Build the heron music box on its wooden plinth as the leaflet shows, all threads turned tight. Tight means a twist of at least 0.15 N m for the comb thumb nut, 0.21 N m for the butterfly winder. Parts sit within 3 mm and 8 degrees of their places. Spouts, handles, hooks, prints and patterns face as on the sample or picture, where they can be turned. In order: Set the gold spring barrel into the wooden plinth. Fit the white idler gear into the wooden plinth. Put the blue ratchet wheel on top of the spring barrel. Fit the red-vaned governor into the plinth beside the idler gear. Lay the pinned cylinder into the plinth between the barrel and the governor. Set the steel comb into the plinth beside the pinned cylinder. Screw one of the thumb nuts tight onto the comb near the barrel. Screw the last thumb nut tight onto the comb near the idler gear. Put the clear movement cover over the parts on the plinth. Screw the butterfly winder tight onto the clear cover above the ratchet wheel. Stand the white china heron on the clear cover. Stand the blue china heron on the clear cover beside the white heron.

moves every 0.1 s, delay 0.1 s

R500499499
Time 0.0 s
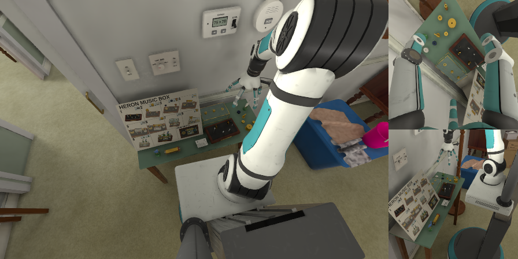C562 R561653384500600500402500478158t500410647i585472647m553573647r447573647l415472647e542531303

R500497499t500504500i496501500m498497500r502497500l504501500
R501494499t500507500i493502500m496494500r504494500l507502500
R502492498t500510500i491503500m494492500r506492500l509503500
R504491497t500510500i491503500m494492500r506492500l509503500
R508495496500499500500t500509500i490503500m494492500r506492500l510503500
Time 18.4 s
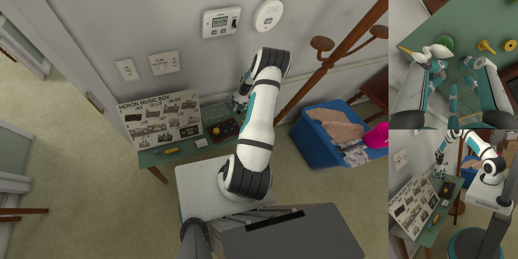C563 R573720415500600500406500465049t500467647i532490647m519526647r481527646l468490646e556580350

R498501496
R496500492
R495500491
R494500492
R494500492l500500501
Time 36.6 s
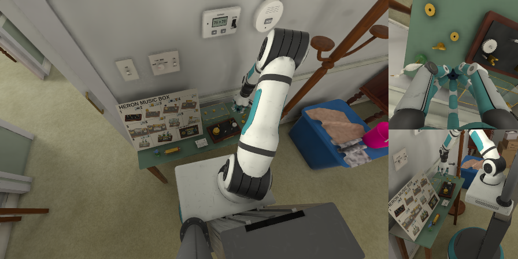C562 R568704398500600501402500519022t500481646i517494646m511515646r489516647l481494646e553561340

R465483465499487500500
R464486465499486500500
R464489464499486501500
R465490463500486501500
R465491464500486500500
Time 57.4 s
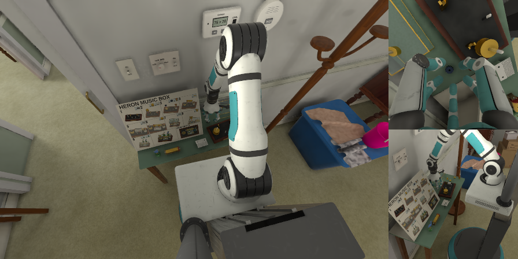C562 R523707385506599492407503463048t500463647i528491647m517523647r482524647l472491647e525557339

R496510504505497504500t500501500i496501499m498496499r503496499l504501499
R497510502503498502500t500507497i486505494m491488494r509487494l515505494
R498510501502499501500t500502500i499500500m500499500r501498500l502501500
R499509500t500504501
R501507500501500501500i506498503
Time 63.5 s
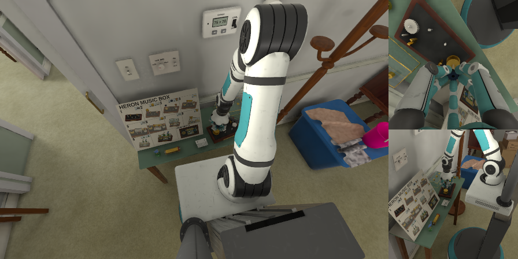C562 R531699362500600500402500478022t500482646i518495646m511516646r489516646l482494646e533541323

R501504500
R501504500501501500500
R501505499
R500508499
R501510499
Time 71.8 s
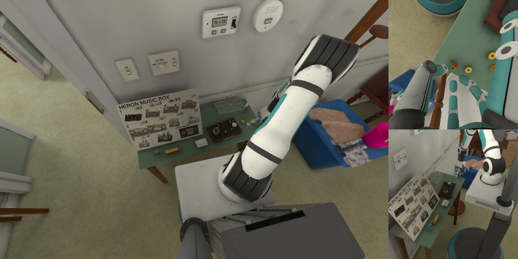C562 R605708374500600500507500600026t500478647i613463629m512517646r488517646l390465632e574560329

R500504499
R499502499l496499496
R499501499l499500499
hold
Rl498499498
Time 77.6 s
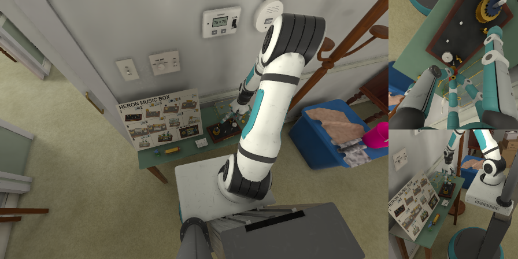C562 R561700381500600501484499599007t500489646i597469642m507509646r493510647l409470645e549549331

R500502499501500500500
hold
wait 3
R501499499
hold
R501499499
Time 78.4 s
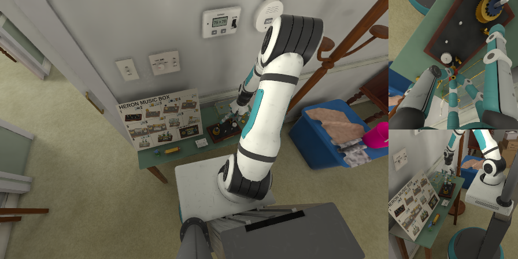C562 R561701382500600502484498599007t500489646i599468640m507509646r493510647l409470645e549550331

hold
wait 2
R500501500500499500500
R500503500
R500504500500499499500
R500504499
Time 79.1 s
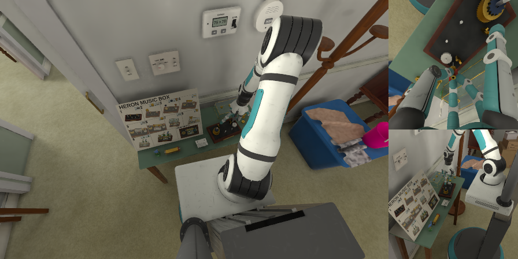C562 R561702382500600502483498599007t500489646i599468640m507509646r493510647l409470645e549550332

R500503499
R500503499m497497498r502494497
R500503499
R500504499
R500505500
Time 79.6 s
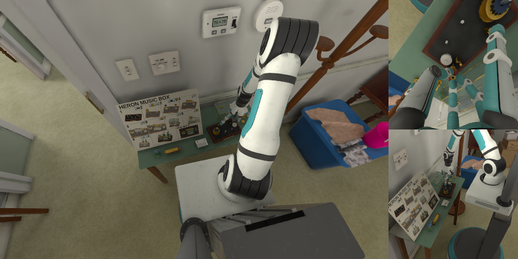C562 R561704382500600502483498599007t500488646i599468640m507509646r492509647l409470645e549552333

R500506499
R500508499
R500509499
R500507500
R500504499
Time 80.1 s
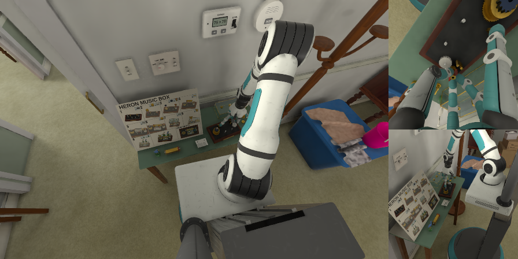C562 R561708382500600502483499599007t500488646i599468640m507509646r492509647l409470645e550555336

R501501499
hold
Rr504495496
R500500499
Rt500504499m498498499r503496498
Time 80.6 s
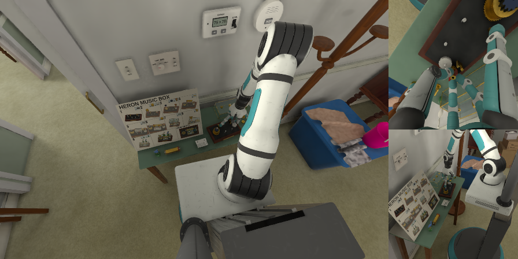C562 R561710382500600502483498599007t500488646i599468640m507509646r493509646l409470645e550556337

R500499499t500501500i501500500m499499500r501499500
R500498499t500499500m500501500r499500500
Rr499500500
Rt500499499m501501499r499500499
R500498499i499500501r499501500
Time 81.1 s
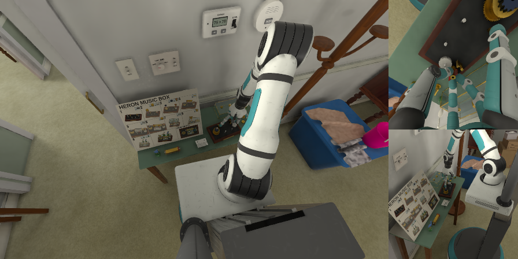C562 R561709382500600502483498599010t500487647i599468640m507510646r492510647l409470645e550555336

R500497499t500497500i500500501m502503500r498503500
Rt500497500i499500501m502502500
Ri504498497m501502501l493498496
Ri506498496m501501501l487496492
Rt500499500i511496491m501501501r500501500l487496492
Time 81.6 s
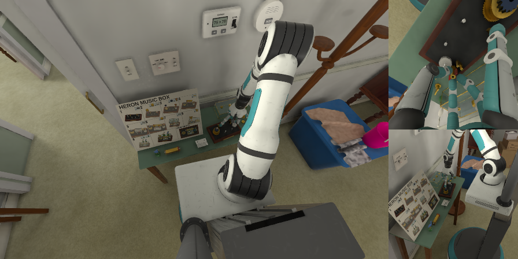C562 R561709382500600502483498599016t500484646i601467639m509513646r490513647l407470643e550555336

R500498500i508497493l487496491
R500492499i507498494l490497492
R497484498l492497493
R485477493500502500500m500501500l495498495
R472474488500504500500t500498500i504499496m501502500r499502500l497499497
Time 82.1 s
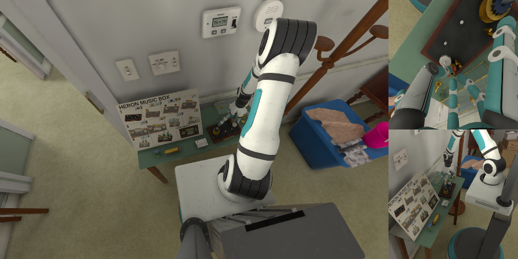C563 R559704381501600502483498599018t500483646i609465633m510513646r490514647l390464631e549553334

R461475484500505500500t500494500m503505500r497505500
R455479481499505501500t500491500m505507500r495507500
R453484477499502501500t500490500i502499498m507509500r494509500
R453488475500498500500
R454491473500494500500
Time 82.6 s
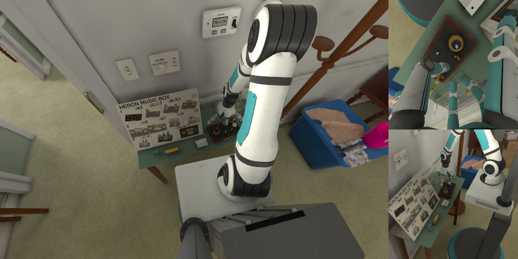C562 R540694373500600501490499599033t500474646i609465633m514519646r486520647l388463629e537542324

R455494471499491501500i504499496
R455497469499489501500
R455499469500488501500
R455501470500489501500
R455503470499491501500
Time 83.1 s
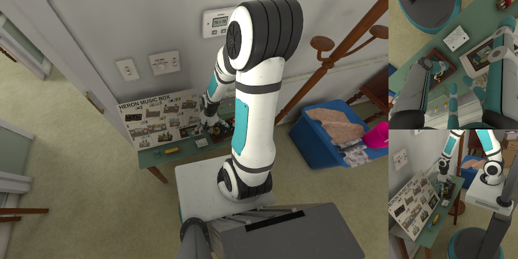C562 R512691356501600501472499596042t500471646i609465633m517524646r483524647l388463629e524536315

R454506472499493501500
R453508474
R453511476
R453513477500501501500
R452515479500503501500
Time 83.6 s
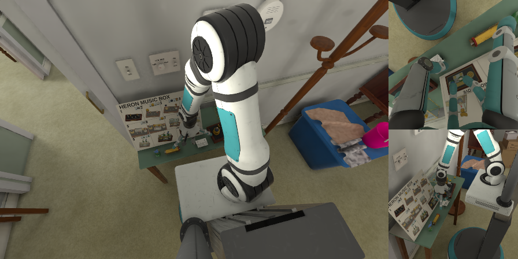C562 R487696342501600501464500593043t500471646i609465633m517524646r483524647l388463629e509538311

R453517480499505501500
R459519482499505501500
R466521486500504501500
R479520491
R491516496499501501500
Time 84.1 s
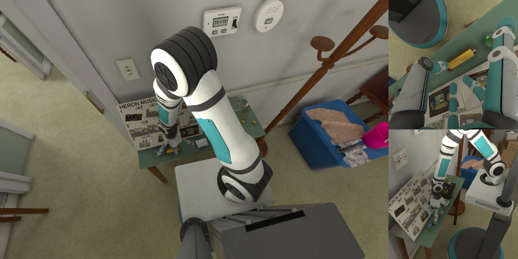C562 R465706332501600501471500596043t500471646i609465633m517524646r483524647l388463629e491546310

R497510499
R500506500
hold
R501500499
hold
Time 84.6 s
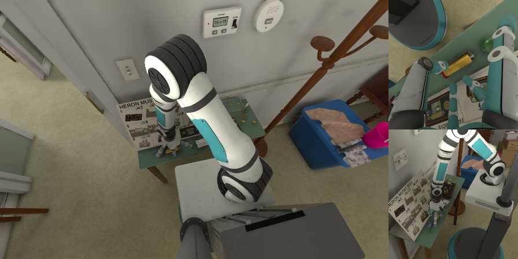C562 R463711332500600500472500596043t500471646i609465633m517524646r483524647l388463629e487551312

hold
hold
R501508500
R500516501
R500518501
R501515500
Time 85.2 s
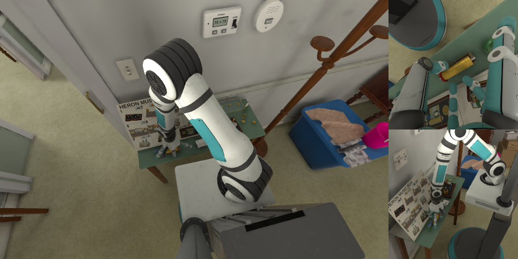C562 R463715332500600500472500596043t500471646i609465633m517524646r483524647l388463629e485554314

R501510499
R501505499
R501502499
hold
hold
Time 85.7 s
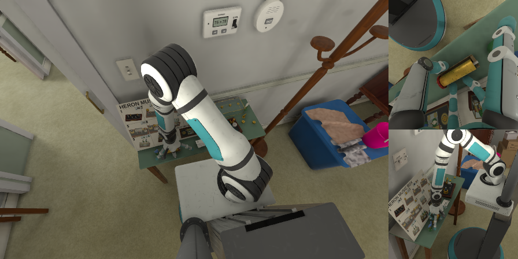C562 R463720332500600500472500596043t500471646i609465633m517524646r483524647l388463629e482558316

Rt500501500i504498496m499499500r501498500
Rt500504500m497497500r503496500
Rr503496500
Rt500504500m497496500r503496500
Rt500504500m498496500r503496500
Rt500504500m498496500r503496500
Rt500504500m497496500r503495500
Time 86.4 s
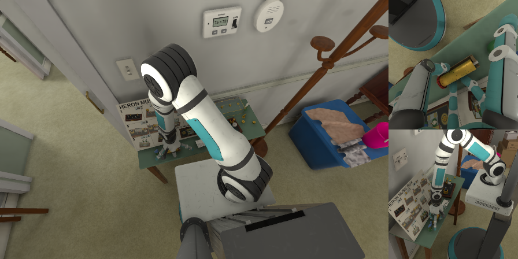C562 R463720332500600500472500596033t500475646i610464632m514520646r486520647l388463629e482558316

Rt500504500m497496500r500499499
Rt500504500m500500499r500500499
Rt500504500m501501499
Rt500503498m497495498r503495498l500500501
Rt500510494i500501500m492488494r508488494l502501502
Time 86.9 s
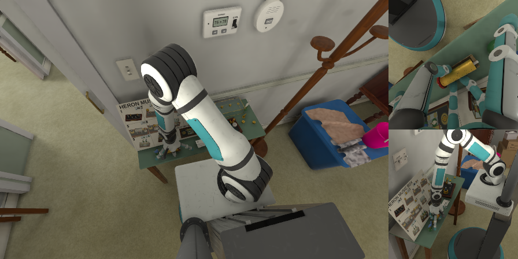C562 R463720332500600500472500596026t500481647i610464632m513518647r487518647l388463629e482558316

Rt500517489i497501503m488483490r511483490l505502505
Rt500518488i494502505m488483489r511483489l506502505
Rt500518488i494502505m491484490r510484490l506502505
Ri495502504r509484491l506502505
Rt500518489i496501503m493484491r508484491l506502505
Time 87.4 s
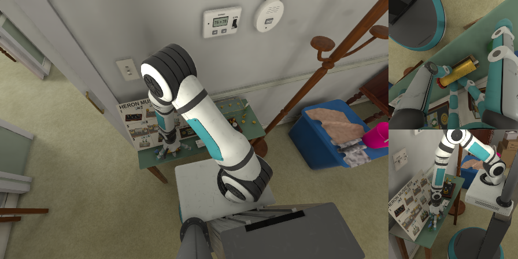C562 R463720332500600500472500596020t500483645i605466636m509516646r491516646l393465634e482558316

Ri497501502l506502504
Rl506502504
R502498499l507502504
R502492499i497501502m494483491r507483490l507502504
R501483499l507502504
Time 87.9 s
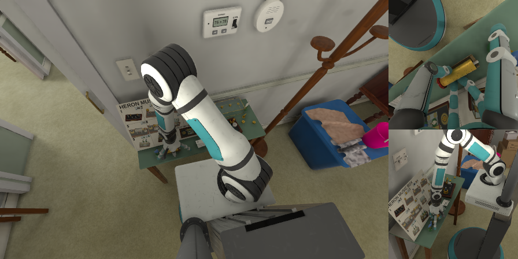C562 R463720332500600500472500596020t500483645i600468640m509516646r491516646l401468640e482558316

R501471499501501500500i497501502l506502503
R504463499501504500500
R513460498500512500500
R522463498500521500500m494484491r506484491l502501501
R528471498500528500500
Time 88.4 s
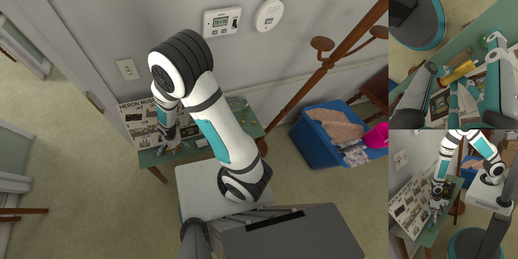C562 R465704332500600500480500598019t500482645i597469642m509515646r491515646l410471644e491545309

R531481497500532500500
R532489497500533500500t500519488i499500500m495483490r505483490
R532493498500533500500
R532494499500533500500i498500501m496483491
R533495500500532500500i497501502r505484491
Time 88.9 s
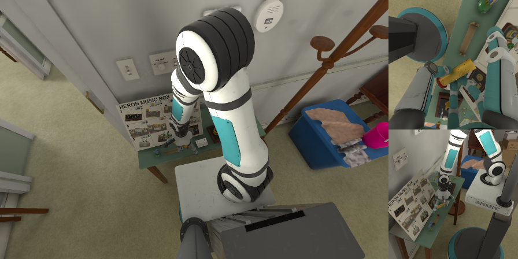C562 R481695331500600500537500593019t500482645i596469642m509515646r490515646l411471645e505536305

R533496504500532500500
R534496508500533500500
R534496512500533500500
R535496516500532499500r504483491
R536496522500532499500
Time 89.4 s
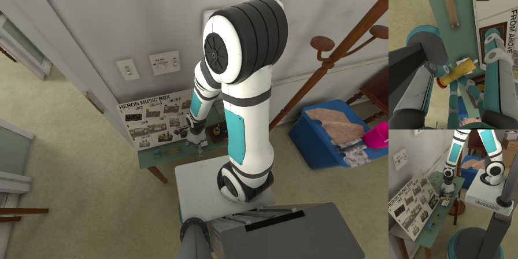C562 R499693334499600500584501554019t500482646i593470644m510514646r491515646l411471645e515534306

R537495528500532500500
R537495533500532500500
R537495537500532499500i501500499m497484492r503483492
R536496538500531499500
R535497537501532499500
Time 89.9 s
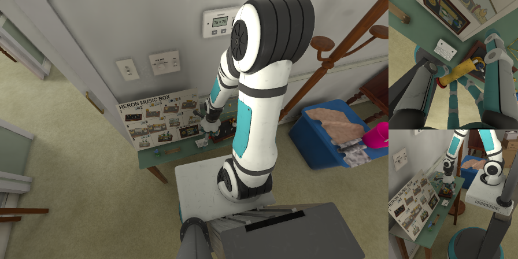C562 R518691350499600499600501495019t500481646i593470644m510514646r490514646l411471645e526534311

R533497534501532499500t500520487i498500501m497483491r503483491
R530497530500532499500
R527497525500532499500
R524499520501533500500m498484492r502483491
R522504516501533500500
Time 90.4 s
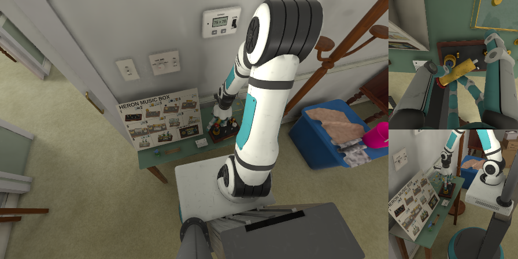C562 R535690367500600499579500439019t500481646i592470644m510514645r490514646l411471645e535538318

R520511513500531499500
R515520510500524499500
R510527506501516500500
R505525502501508500500
R502518500
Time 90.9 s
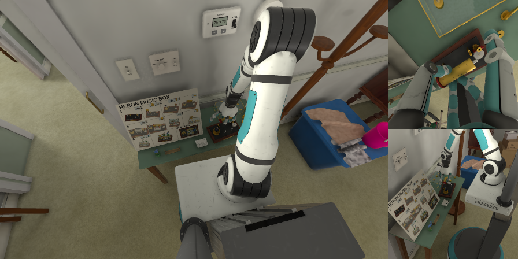C562 R544698374500600500540500409019t500481646i591470645m510514645r490514646l411471645e540545328

R500510499t500521487m499484492r501484492
R500505499
hold
hold
hold
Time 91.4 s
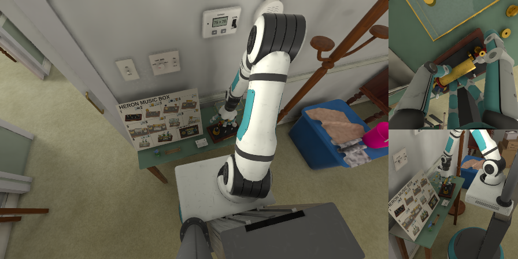C562 R544705374500600500539500408019t500481646i591470645m510514645r490514646l411471645e540549332

R501502499
R501505499500499500500
R501505500m500484493r500484493
R500503500
R500502499
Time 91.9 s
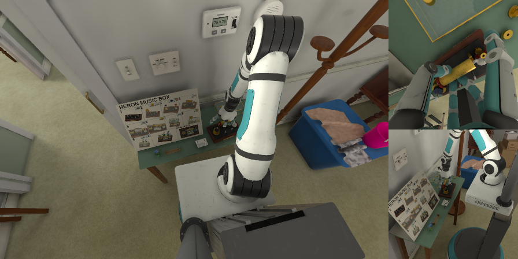C562 R544707375500600500540500408019t500481646i591470645m510514646r490514646l411471645e540550333

R500501498
R499500498
R499500498
R499500499
R500501499
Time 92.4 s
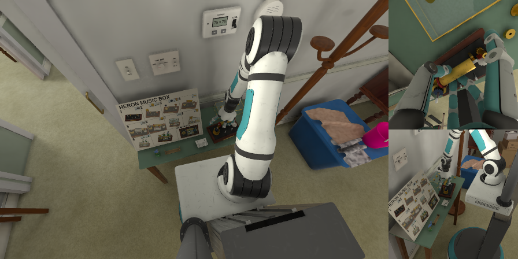C562 R544707374500600500540500408019t500481646i591470645m510514646r490514646l411471645e540551334

R500501499
R501502499
R501503499
R501504500t500522486m501484493r499484493
R501506500
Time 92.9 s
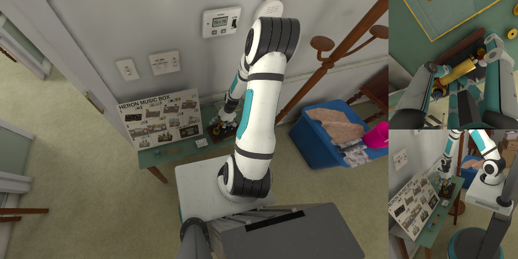C562 R544709374500600500540500408019t500481646i591470645m510514646r490514646l411471645e540552335

R501507499
R500506499
R500503499
R500501499
hold
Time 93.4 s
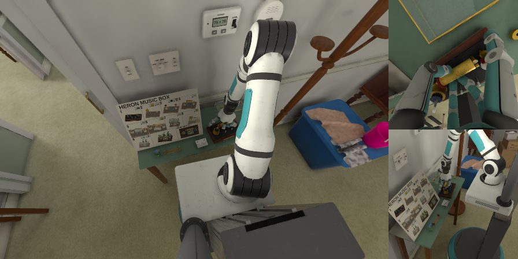C562 R544712374500600500539500408019t500481646i591470645m510514646r490514646l411471645e540555337

hold
R501500500t500512494m499493497r501493497
Rt500501500m499500500r500499500
Rt500499500m501500500r499500500
Rm501500500r499500500
Rt500499499m502500499r499500499
Rm502500500r499501500
Rt500496500i501500499m505504500r496504500l498499499
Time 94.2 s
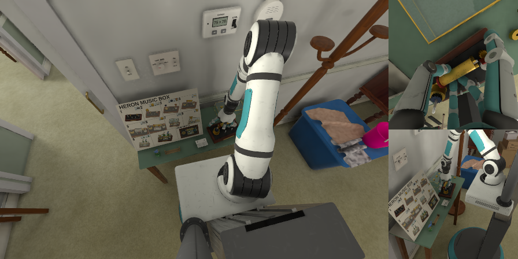C562 R544713374500600500540500408024t500479646i591470645m510516646r489516646l411471645e541555338

Rt500494500i511497493m506505500r495506500l488496493
Ri513496492m505505500l487496492
Rt500498501i513496492m502503501r498503501l487496492
R500498499t500501501i512496491m500501501l489496492
R500496499i509497493l491497493
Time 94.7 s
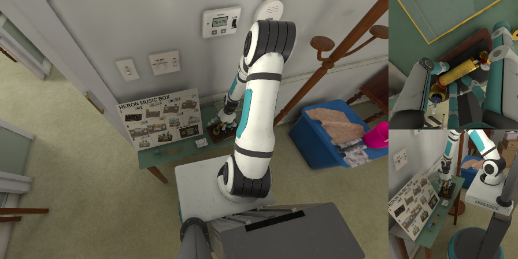C562 R544713374500600500540500408037t500473646i605466636m516521646r484522647l397467637e541555338

R500496499t500501500r500499500l492497493
Ri503499497
Ri503499497
hold
Ri503499497l499500499
R501496499
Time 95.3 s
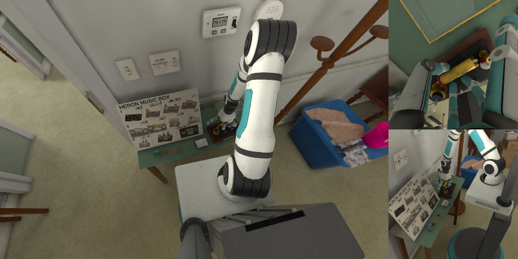C562 R544712374500600500540500408036t500474647i611464631m516521647r484521647l388464630e540554337

R501489499
R500483498500494500500
R500481496500485500500
R500482494500477500500
R500484493500471500500
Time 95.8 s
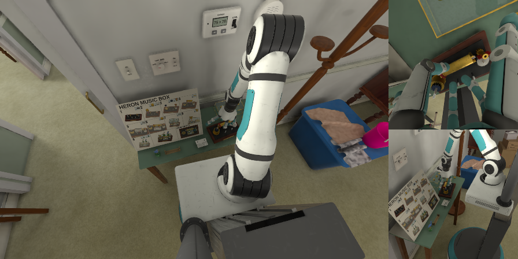C562 R544705373500600500553500415036t500474647i611464631m516521647r484521647l388464629e540550333

R499486492500468500500t500496500m502503500r499503500
R499488492500467500500t500493500m504505500r497505500
R499489491500466500500t500490500m505508500r495508500
R500490492500466500500t500489500m506509500r493509500
R500490492500467500500t500489500m507510500r493510500
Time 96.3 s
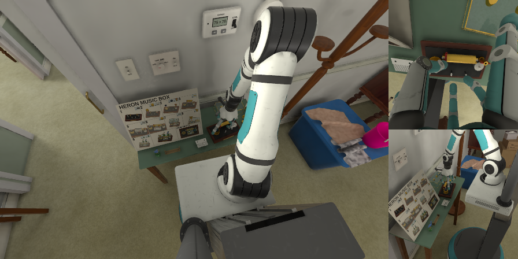C562 R543698369500600500592500461050t500466647i611464631m519526647r481526647l388464629e539544326

R500491492500467500500t500489500m507510500r493510500
R499491493500466500500t500490500m506509500r494509500
R499492494499466500500t500494500m504506500
R500492495500467500500
R500493495500467500500
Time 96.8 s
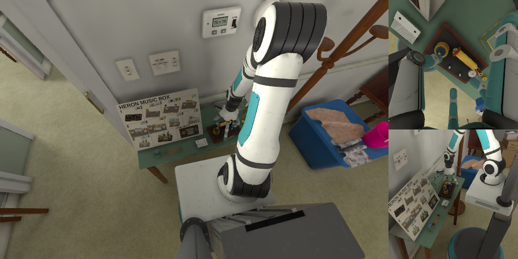C562 R543694366500600500599500517079t500452647i611464631m527538647r473538647l388464629e539540321

R500493495500466500500
R499493496500466500500
R499494497500467500500
R499495498500467500500
R498497498500467500500
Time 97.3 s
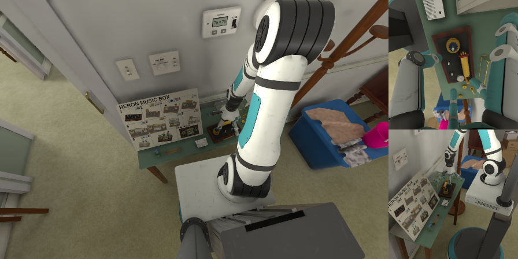C562 R542690364500600500565500576081t500452647i611464631m528539647r472540647l388464629e538537317

R495498498500467500500
R492500497500466500500
R489501495500466500500
R487503493500467500500
R485504493500467500500
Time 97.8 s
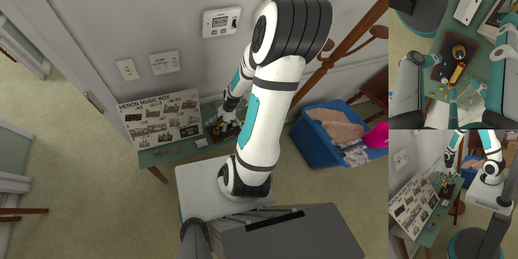C562 R538690363500600500507500600081t500452647i611464631m528539647r472540647l388464629e536537317

R483505493500466500500
R482505492500467500500
R480506490500467500500
R479507490500467500500
R478507491500467501500
